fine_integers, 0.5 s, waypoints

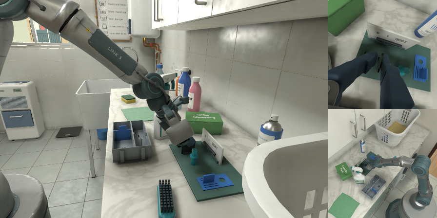R 586 280 59, 55 19 -81, 36 -93 2, 14. Base. Camera 561 -306 395, -11 93 -35, 99 13 2
58596,27962,5900,-28557,-5399,-9286,1400,0,0,0

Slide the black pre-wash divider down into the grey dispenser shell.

58637,27978,5824,-28523,-5532,-9260,0,1,-7,-1
